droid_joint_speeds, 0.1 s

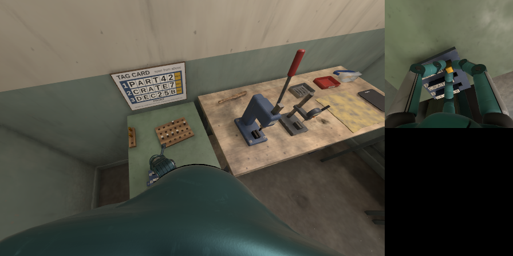R joints -43 -16 132 7 -75 162, 274 184 59, 9 -3 -100, -50 -87 -2, 14, tips 0 -16 153, 13 8 152, -13 8 153. Torso joints 758. Base. Camera 98 8 789, 54 7 -84, 12 -99 0

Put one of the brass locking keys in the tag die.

[-0.01, -0.01, 0.01, -0.01, 0.00, 0.01, 0.88, 0.000, 0.000, 0.000, 0.014, 0.002, 0.003, -0.015, 0.003, 0.003, 0.000, 0.000, 0.000, 0.00]
